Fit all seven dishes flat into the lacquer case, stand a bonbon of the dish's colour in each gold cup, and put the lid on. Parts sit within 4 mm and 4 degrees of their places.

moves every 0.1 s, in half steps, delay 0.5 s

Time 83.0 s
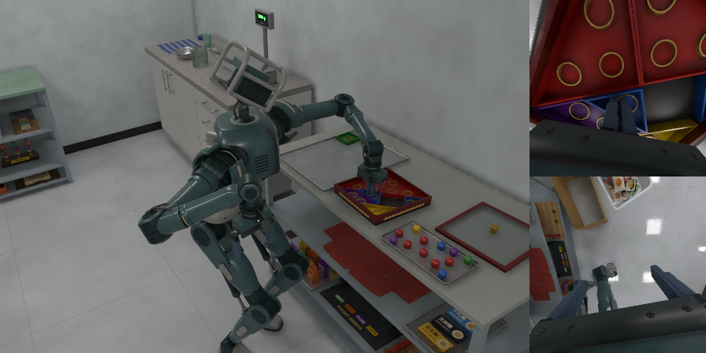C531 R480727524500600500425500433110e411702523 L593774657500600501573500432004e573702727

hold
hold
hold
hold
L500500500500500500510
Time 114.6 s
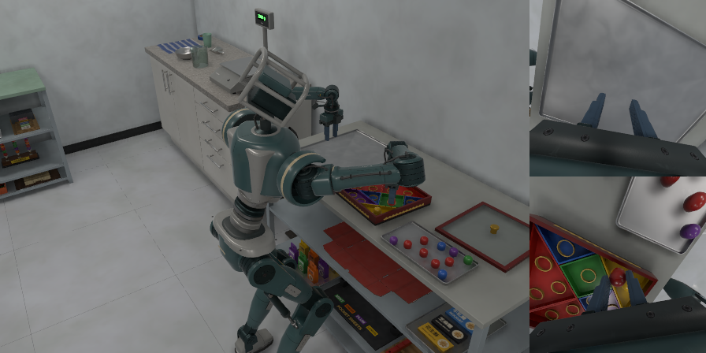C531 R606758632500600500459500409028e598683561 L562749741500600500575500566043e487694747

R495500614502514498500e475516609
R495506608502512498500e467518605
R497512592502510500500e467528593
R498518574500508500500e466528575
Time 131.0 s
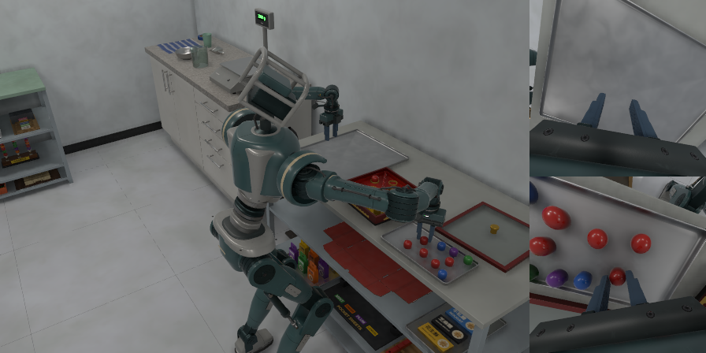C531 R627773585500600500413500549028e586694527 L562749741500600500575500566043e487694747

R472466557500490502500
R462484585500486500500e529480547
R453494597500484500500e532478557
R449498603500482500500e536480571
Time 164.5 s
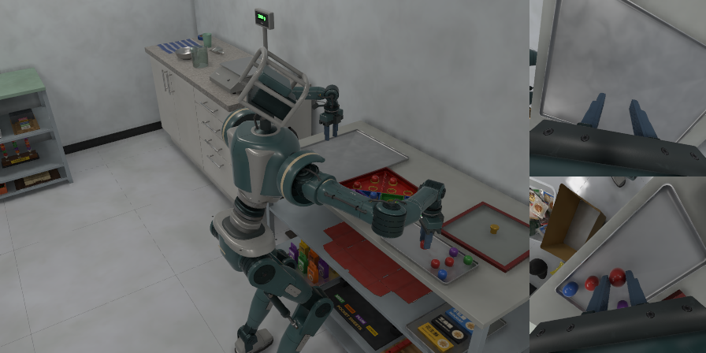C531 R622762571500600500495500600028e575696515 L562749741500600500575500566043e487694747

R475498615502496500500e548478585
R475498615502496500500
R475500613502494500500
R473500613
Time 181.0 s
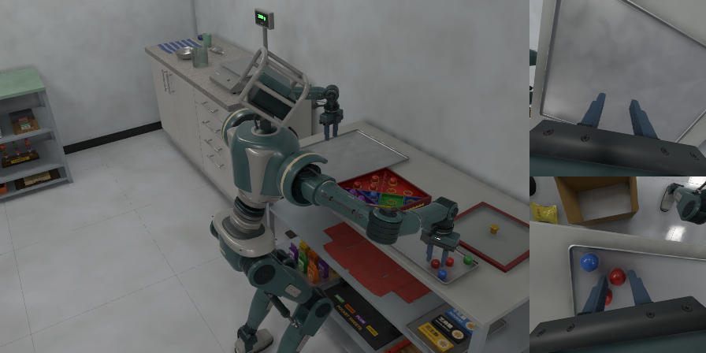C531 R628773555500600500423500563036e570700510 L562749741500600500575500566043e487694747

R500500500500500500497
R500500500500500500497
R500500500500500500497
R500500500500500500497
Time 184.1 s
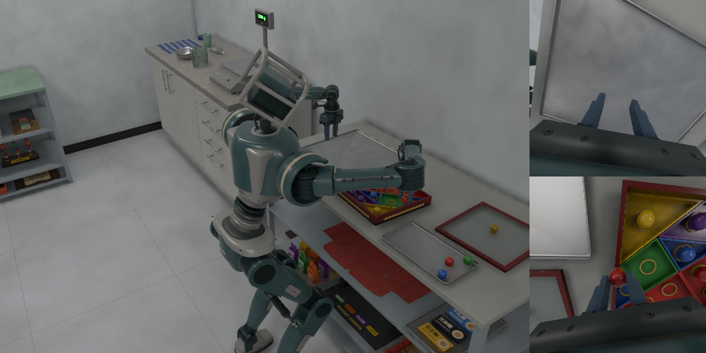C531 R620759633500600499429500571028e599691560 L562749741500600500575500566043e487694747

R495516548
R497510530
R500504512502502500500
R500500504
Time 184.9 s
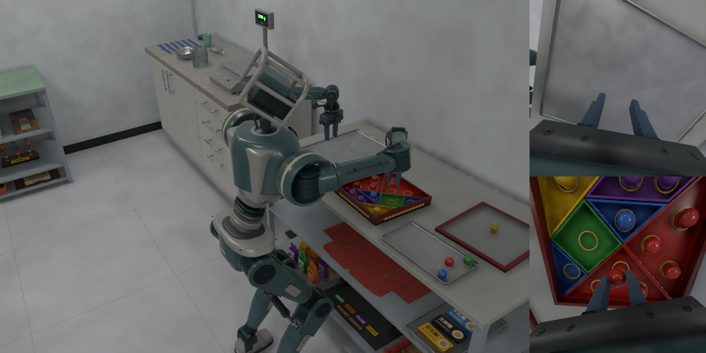C531 R616763664500600500432500573028e598694593 L562749741500600500575500566043e487694747

R500516506
R500524506
R500528502
R500526500
R500518500
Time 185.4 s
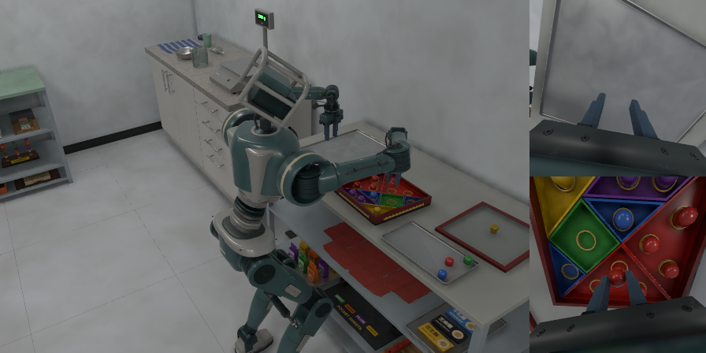C531 R616763665500600500432500574028e598695593 L562749741500600500575500566043e487694747

R500514500
R500512500
hold
R500502500
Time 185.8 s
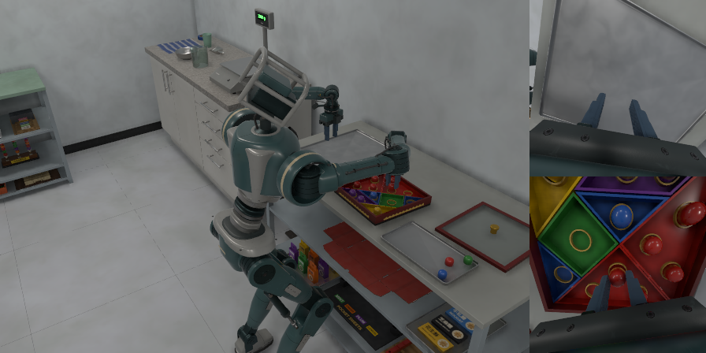C531 R616768666500600500432500574028e597697595 L562749741500600500575500566043e487694747

hold
hold
R500500500500500500508
hold
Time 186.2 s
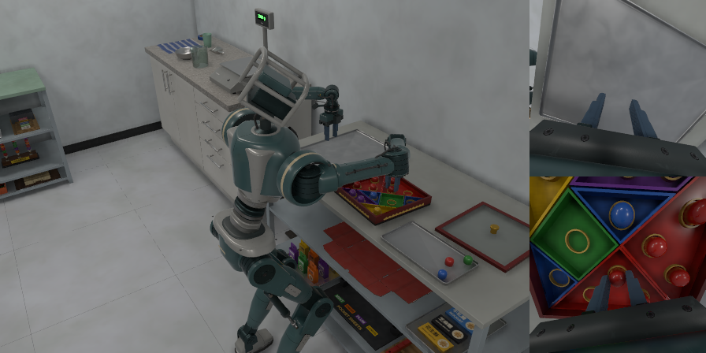C531 R616771666500600500432500574028e597699595 L562749741500600500575500566043e487694747

hold
hold
R500490500
R500474500
R502462490
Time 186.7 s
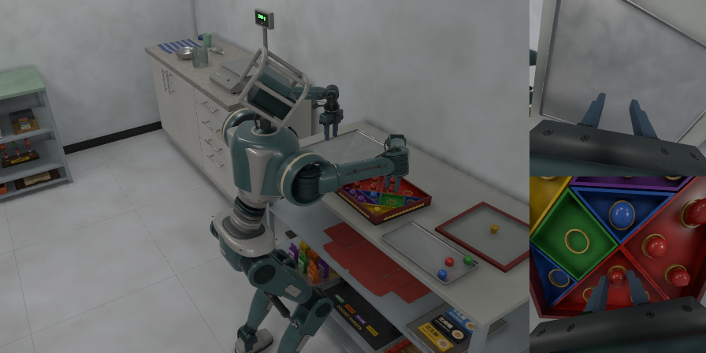C531 R616771666500600500432500574036e597699595 L562749741500600500575500566043e487694747

R507458470
R514466440
R521484411
R525498393
R525502385
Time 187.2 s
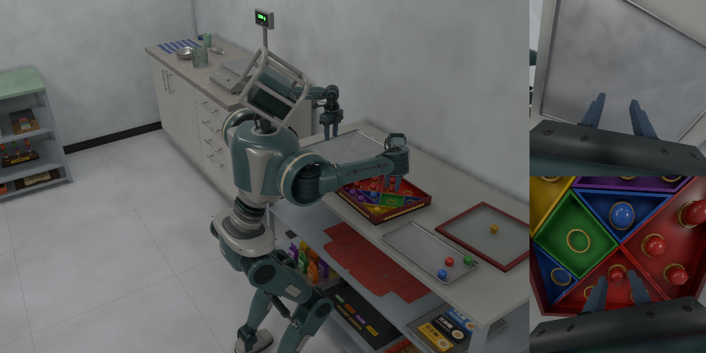C531 R616768666500600500432500573036e598697594 L562749741500600500575500566043e487694747

R523500387e497488398
R525500387
R525500387
R525502385
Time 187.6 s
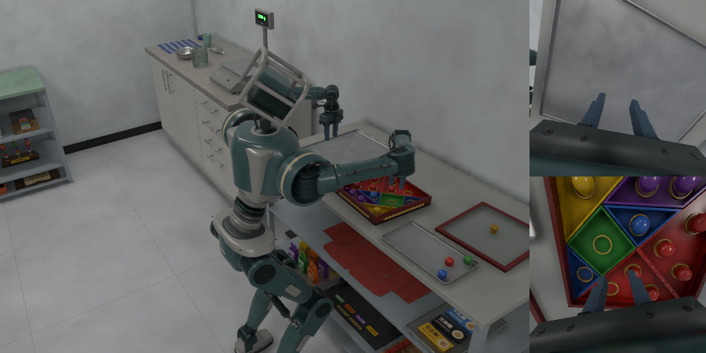C531 R619762654500600500432500573036e600694583 L562749741500600500575500566043e487694747

R525502385
R523502385498500502500
R523500387
R525500387498500500500
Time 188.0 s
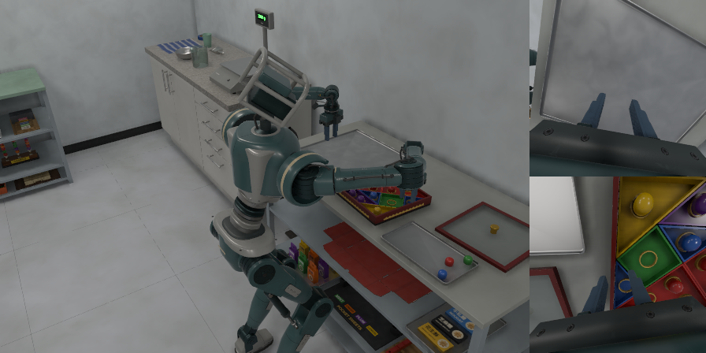C531 R625762628500600501432500573036e599692556 L562749741500600500575500566043e487694747

R525500385
R525502385e460506437
R525502387e462502447
R525506387
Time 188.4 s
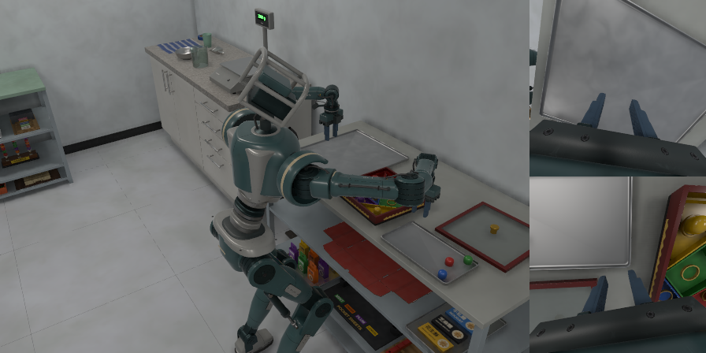C531 R629763607500600501432499573036e594693542 L562749741500600500575500566043e487694747

R521510399
R516516414
R514518436498500500500
R509514458
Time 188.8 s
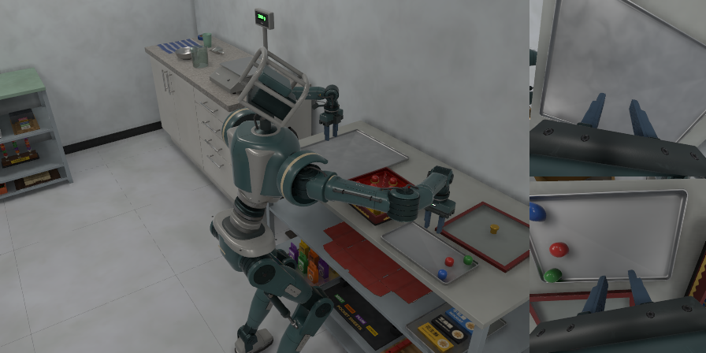C531 R635763580500600500432500573036e584695524 L562749741500600500575500566043e487694747

R505508478
R502504490
hold
hold
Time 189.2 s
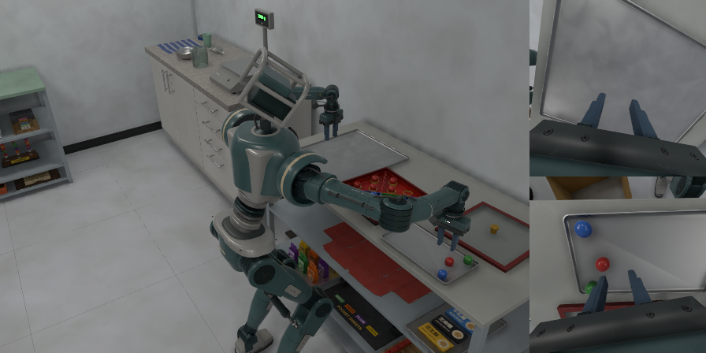C531 R639765562500600501432500573036e579697519 L562749741500600500575500566043e487694747

hold
R500508502
R500518502
R500524502
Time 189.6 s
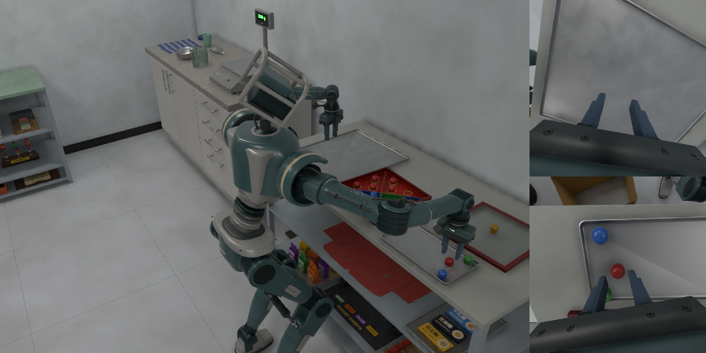C531 R640767556500600500432500573036e578698517 L562749741500600500575500566043e487694747

R500524500
R500520500
R500516500
R500508500
R500504500
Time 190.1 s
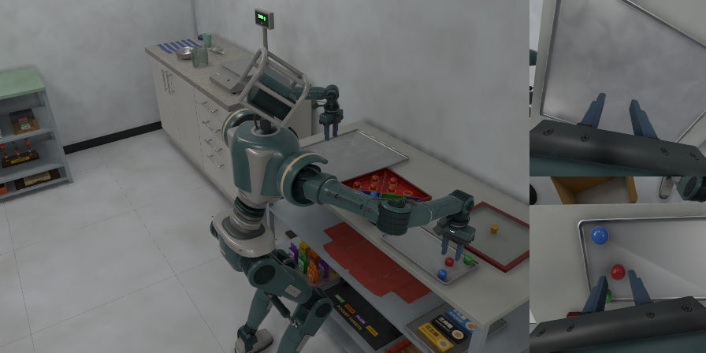C531 R640769557500600500432500573036e578698518 L562749741500600500575500566043e487694747

hold
R500500500500500502497
hold
R500500500500500500497
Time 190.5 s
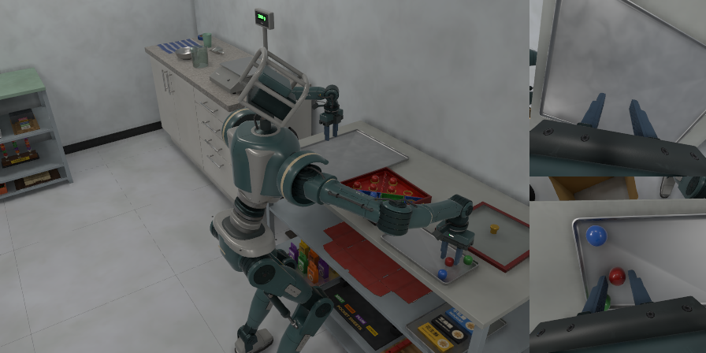C531 R640773557500600500432500573036e579699518 L562749741500600500575500566043e487694747

R500500500500500500497
R500500500500500500497
R500500500500500500497
hold
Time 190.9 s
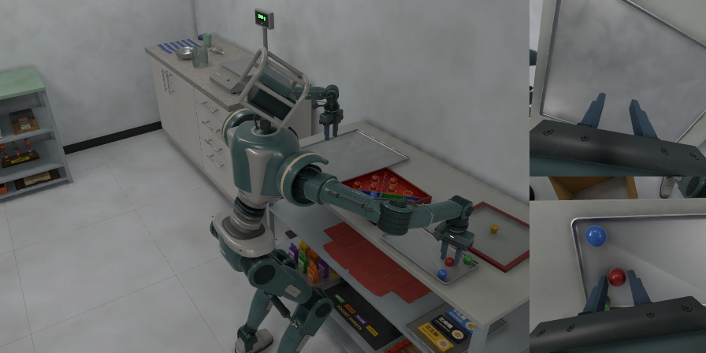C531 R641773557500600500432500573033e579699519 L562749741500600500575500566043e487694747

R500500500500500500497
hold
hold
hold
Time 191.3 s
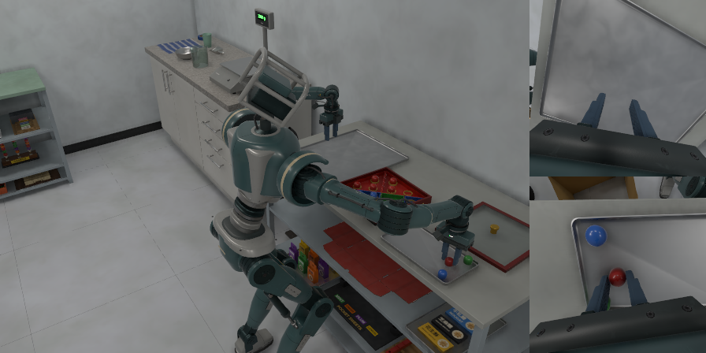C531 R640773557500600500432500573029e579699519 L562749741500600500575500566043e487694747

hold
R500484500
R500464500
R500444504
R500438514
R497450544
R494470574500500500500
R493488598e537482543
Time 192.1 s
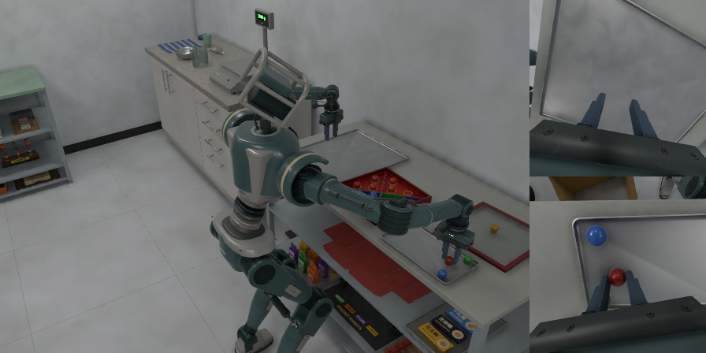C531 R640770557500600500432500573028e579699518 L562749741500600500575500566043e487694747

R493498610e542482553
R493500618e544486561
R491500618e544488569
R491498616
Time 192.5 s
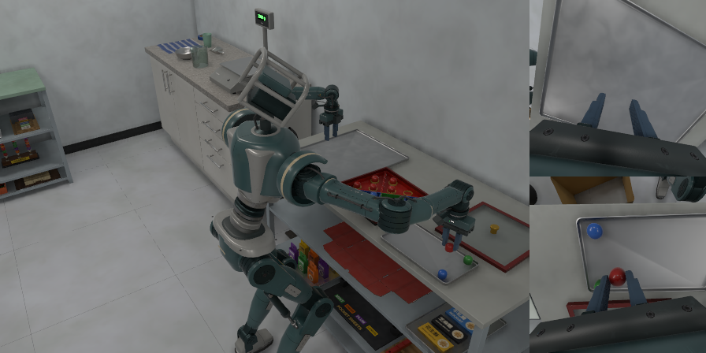C531 R640760565500600500432500573028e581697520 L562749741500600500575500566043e487694747

R491498616
R491498616502500498500
R491500614
R491500616
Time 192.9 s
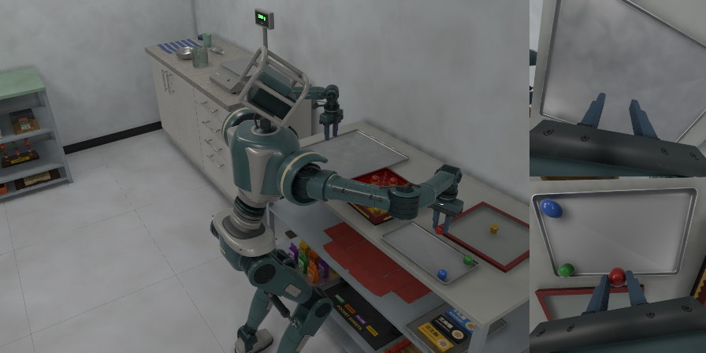C531 R638760588500600499432500573028e590693533 L562749741500600500575500566043e487694747

R491498618
R491500616e515496602
R491500614
R491500614
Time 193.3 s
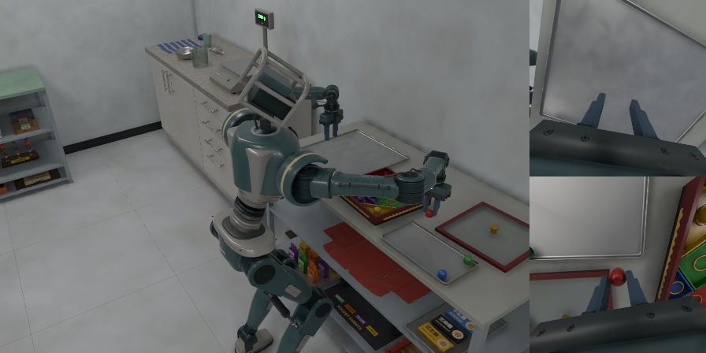C531 R636759612500600500432500573028e597692549 L562749741500600500575500566043e487694747

R491504610
R491512596
R494518576
R497518550
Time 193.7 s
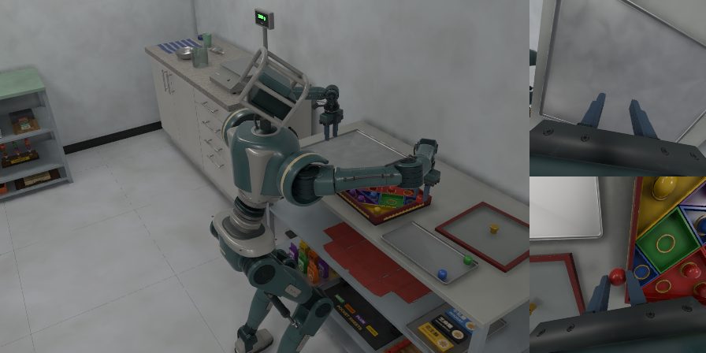C531 R634759636500600500432500573028e600692571 L562749741500600500575500566043e487694747

R497512532
hold
R500502504
hold
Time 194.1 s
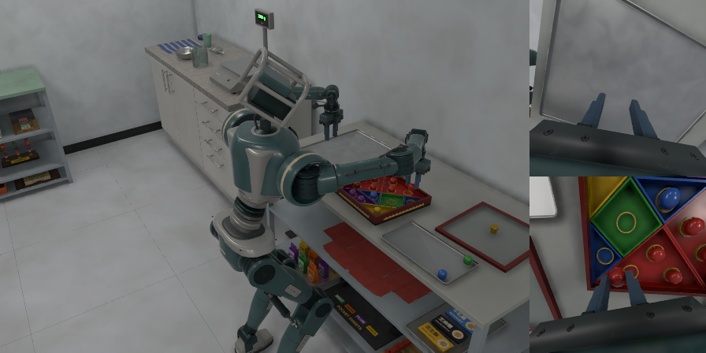C531 R632761655500600499432500573028e599694587 L562749741500600500575500566043e487694747

hold
R502510502
R502520502
R502528502
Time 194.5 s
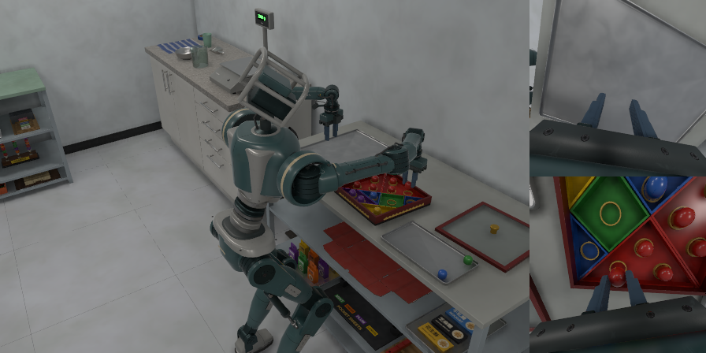C531 R632763660500600500432500573028e597697595 L562749741500600500575500566043e487694747

R502526500
R500522500
R500516500
R500512500
R500510500
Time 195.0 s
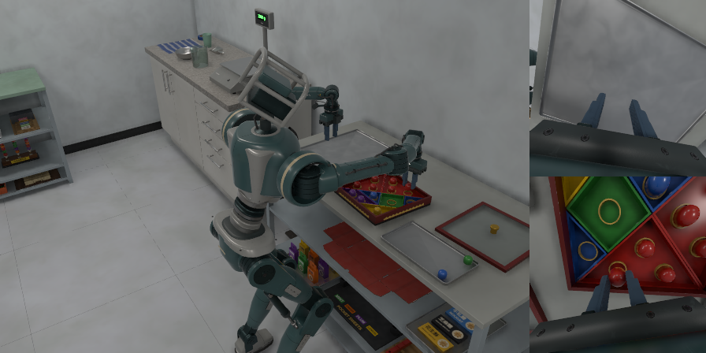C531 R632766661500600500432500573028e597698596 L562749741500600500575500566043e487694747

R500506500
hold
hold
R500500500500500500508
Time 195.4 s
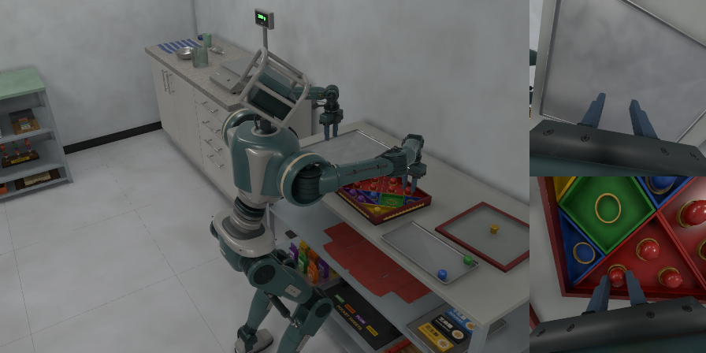C531 R632770661500600500432500573028e597701596 L562749741500600500575500566043e487694747

hold
hold
hold
R500498500
R500484500
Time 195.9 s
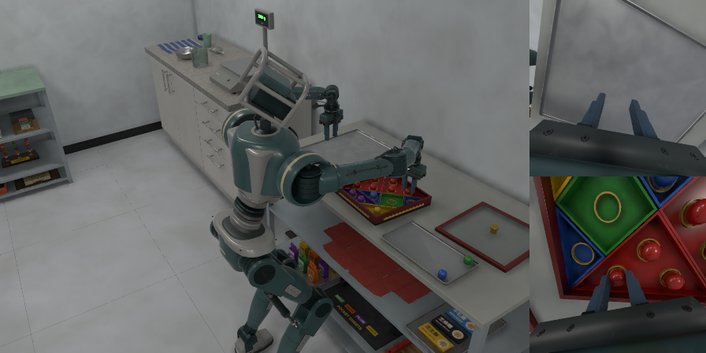C531 R632771661500600500432500573028e597701597 L562749741500600500575500566043e487694747

R502470496
R505458482
R509458464
R516472434
R523490409
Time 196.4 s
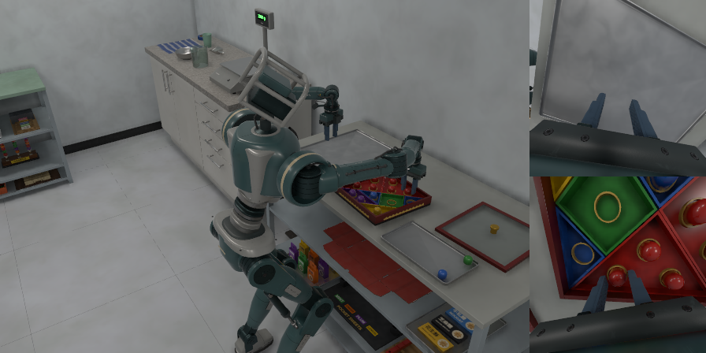C531 R632771661500600500432500573036e597701597 L562749741500600500575500566043e487694747

R525500393
R525502391
R525502391e499490408
R525502391
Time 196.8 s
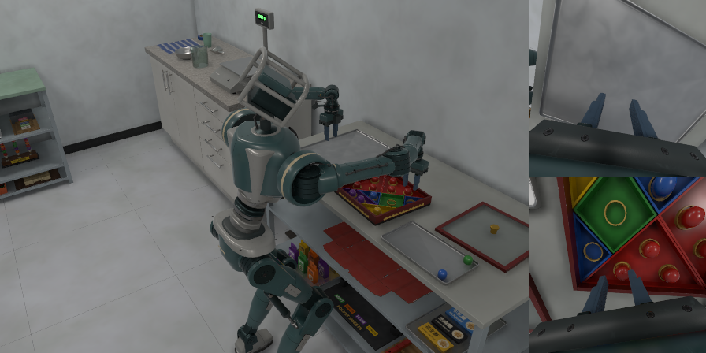C531 R633763656500600500432500573036e599696588 L562749741500600500575500566043e487694747

R525500391
R525500391
R525502389
R525502391
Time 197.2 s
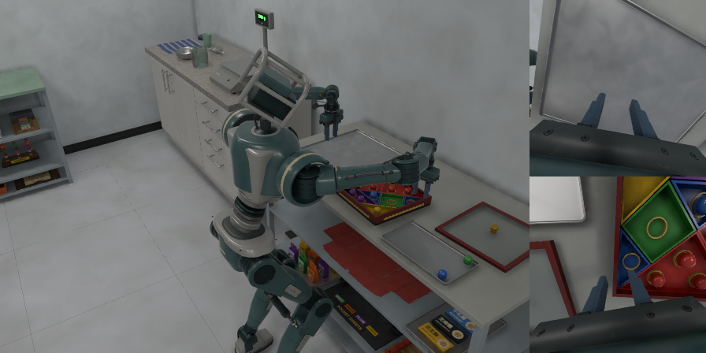C531 R638762637500600500432500573036e601695573 L562749741500600500575500566043e487694747

R525502391
R525500391
R525500391498500502500
R525502391
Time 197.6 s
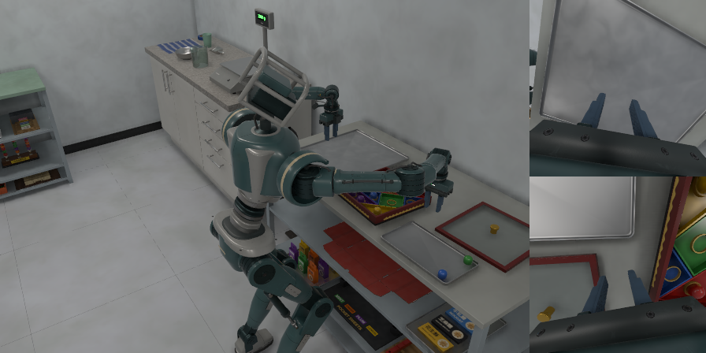C531 R643762614500600500432500573036e599694555 L562749741500600500575500566043e487694747

R525506393e479500461
R523508397
R521512411
R516518428
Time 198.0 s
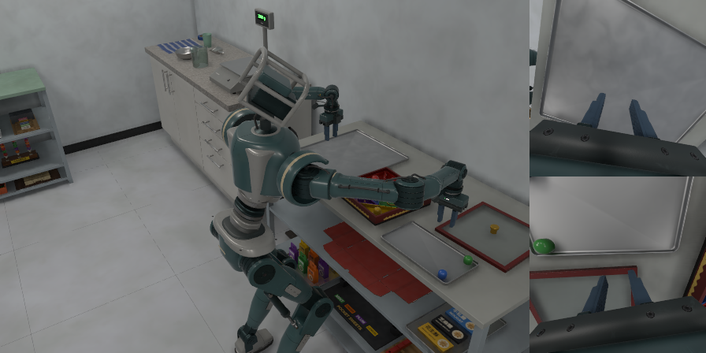C531 R649763589500600501432500573036e593696539 L562749741500600500575500566043e487694747

R511516452
R507510470
R502504486
R500502496
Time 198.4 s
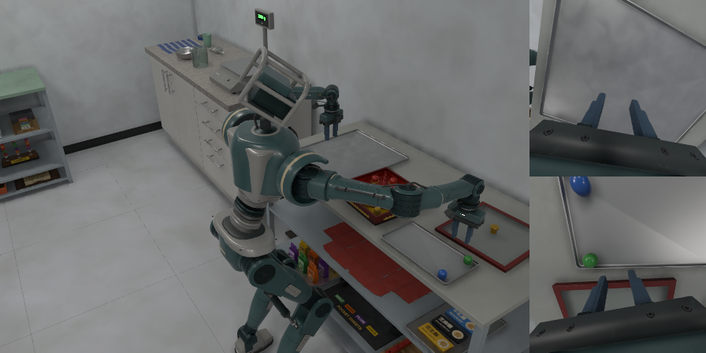C531 R654764569500600500432500573036e590696533 L562749741500600500575500566043e487694747

hold
hold
hold
R500510502
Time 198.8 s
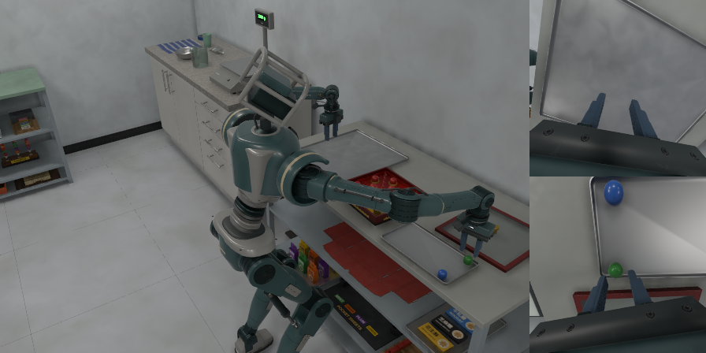C531 R656767558500600500432500573036e588698530 L562749741500600500575500566043e487694747

R500518502
R500524502
R502524500
R500522500
R500516500
hold
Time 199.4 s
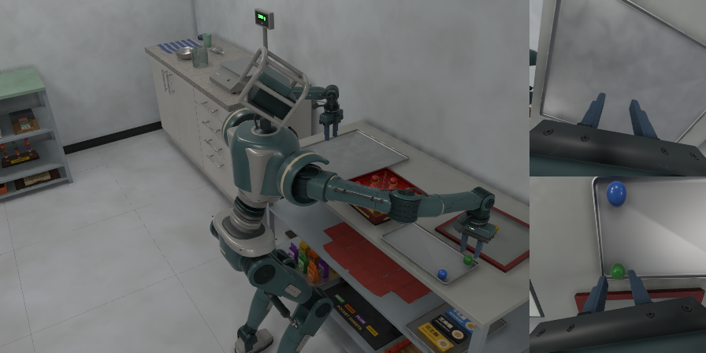C531 R656768558500600500432500573036e589698530 L562749741500600500575500566043e487694747

R500502500
R500500500500500500497
hold
R500500500500500500497
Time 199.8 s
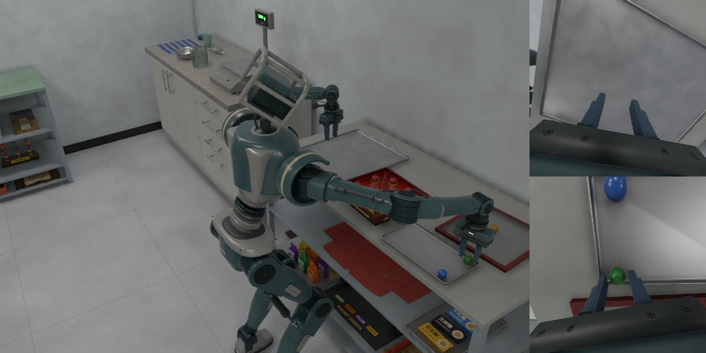C531 R657773558500600500432500573036e589700531 L562749741500600500575500566043e487694747

hold
R500500500500500500497
hold
R500500500500500500497
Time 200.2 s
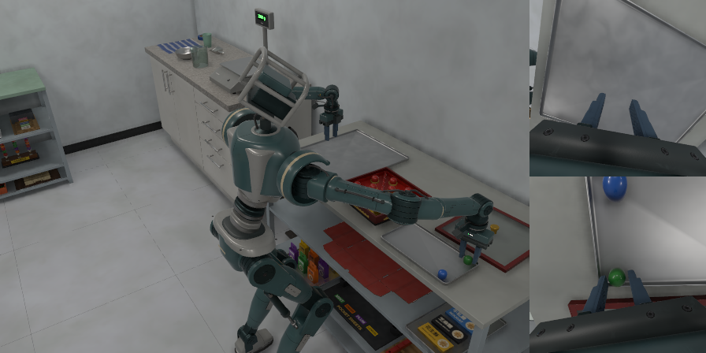C531 R657773558500600500432500573033e589700531 L562749741500600500575500566043e487694747

hold
hold
hold
R500484500
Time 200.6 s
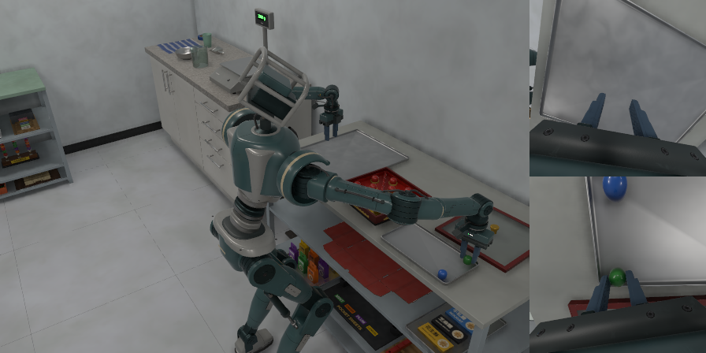C531 R657773558500600500432500573029e589700531 L562749741500600500575500566043e487694747

R500468500
R500448504
R496440510
R483448534
R470468559
R460486583e502484506
R453496595
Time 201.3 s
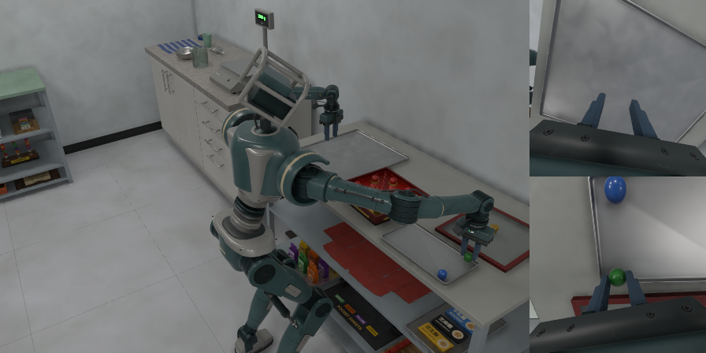C531 R657769558500600500432500573028e589699531 L562749741500600500575500566043e487694747

R451500599
R451500599
R451500601502500500500
R449498601
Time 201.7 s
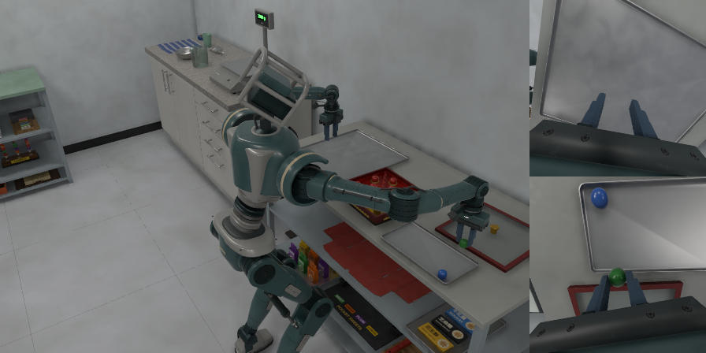C531 R651760569500600500432500573028e588695530 L562749741500600500575500566043e487694747

R449498601
R449500599e523488551
R449500599
R451498599
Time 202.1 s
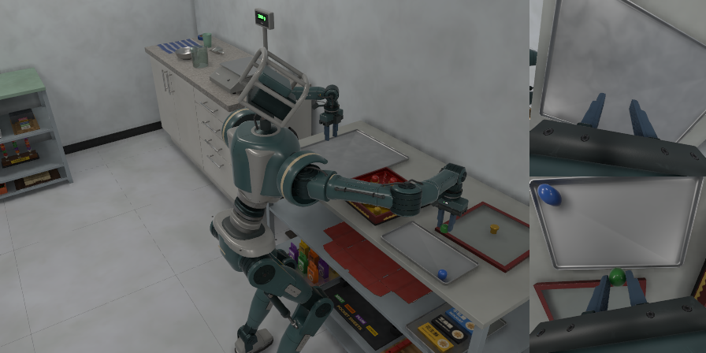C531 R640760589500600500432500573028e591694535 L562749741500600500575500566043e487694747

R451500601
R449500601
R449502599
R453506593e510494572
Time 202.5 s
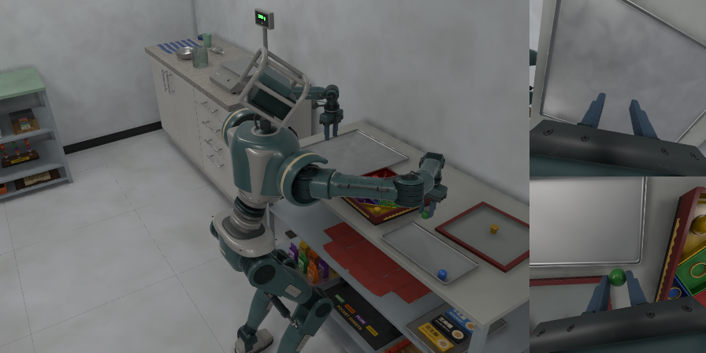C531 R630759610500600500432500573028e595692545 L562749741500600500575500566043e487694747

R460512581502500498500
R468516563
R477516543
R487510526
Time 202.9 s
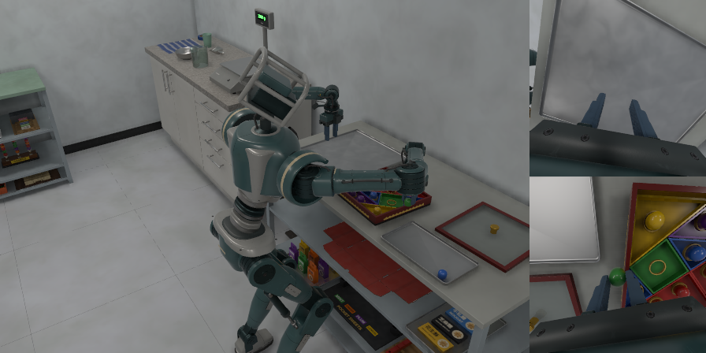C531 R619760630500600499432500573028e599691560 L562749741500600500575500566043e487694747

R496504512
hold
hold
hold
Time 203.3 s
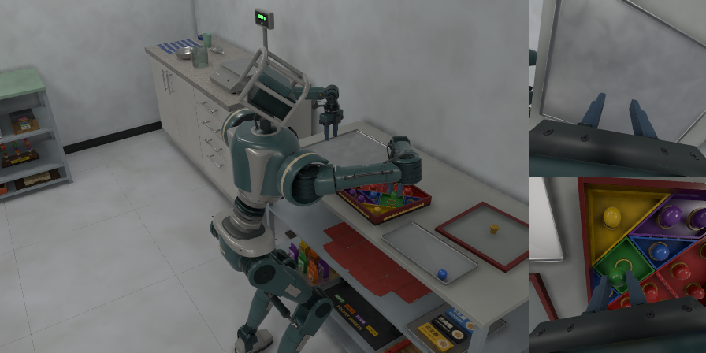C531 R612763644500600500432500573028e600692572 L562749741500600500575500566043e487694747

R500508496
R498518494
R498526494
R500528498
R500524500
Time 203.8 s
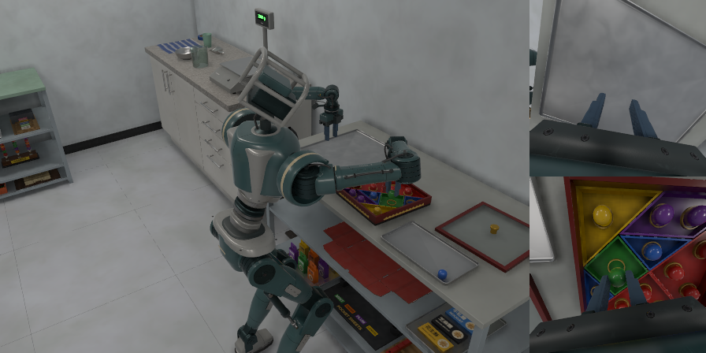C531 R611763646500600500432500573028e600692573 L562749741500600500575500566043e487694747

R500518500
R500514500
R500512500
hold
